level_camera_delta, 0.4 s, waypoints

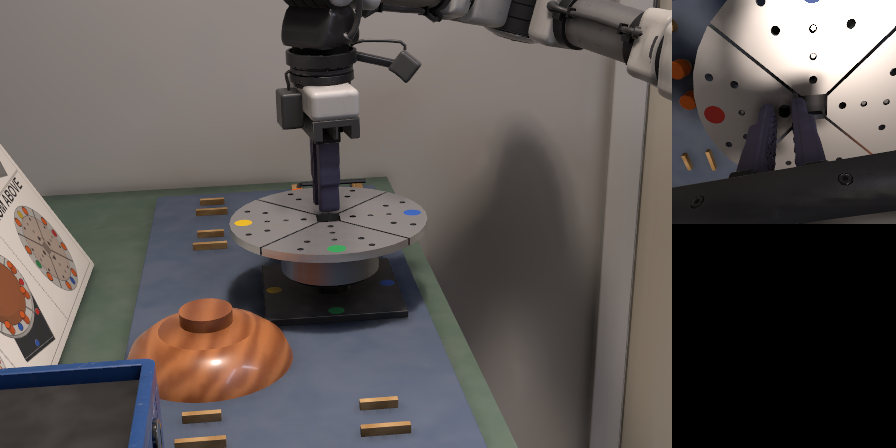R -20 336 992, 0 100 -1, 24 -1 -97, 15. Camera 446, -1 35 94, 100 3 0

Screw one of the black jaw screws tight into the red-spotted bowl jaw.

R500500500500459500485
